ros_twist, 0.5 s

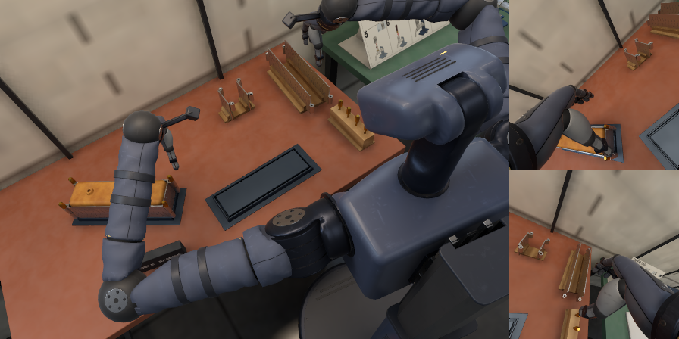R 544 -46 287, 2 3 -100, 99 -15 2, 76, tips 15 1 124, 21 91 126, 4 93 125, -12 93 122, -28 95 107. L 460 398 231, 0 0 -100, -100 0 0, 96, tips 15 12 123, 21 -106 124, 4 -106 125, -13 -107 122, -28 -104 102. Base. Camera -178 318 946, 55 -10 -83, -37 -92 -13

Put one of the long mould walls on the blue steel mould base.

right_twist: {linear: {x: 0.105, y: -0.034, z: -0.083}, angular: {x: 0.10, y: -0.11, z: -0.68}}
right_gripper: {position: 0.034}
right_thumb: {thumb_x: 0.000, thumb_y: 0.033, thumb_z: 0.000}
right_index: {index_x: 0.000, index_y: -0.036, index_z: 0.000}
right_middle: {middle_x: 0.000, middle_y: -0.037, middle_z: 0.000}
right_ring: {ring_x: 0.000, ring_y: -0.037, ring_z: 0.000}
right_little: {little_x: 0.000, little_y: -0.034, little_z: 0.002}
left_twist: {linear: {x: -0.023, y: 0.004, z: -0.031}, angular: {x: 0.00, y: 0.00, z: 0.00}}
left_gripper: {position: 0.096}
left_thumb: {thumb_x: 0.000, thumb_y: 0.000, thumb_z: 0.000}
left_index: {index_x: 0.000, index_y: 0.000, index_z: 0.000}
left_middle: {middle_x: 0.000, middle_y: 0.000, middle_z: 0.000}
left_ring: {ring_x: 0.000, ring_y: 0.000, ring_z: 0.000}
left_little: {little_x: 0.000, little_y: 0.000, little_z: 0.000}
cmd_vel: {linear: {x: 0.000, y: 0.000}, angular: {z: 0.000}}
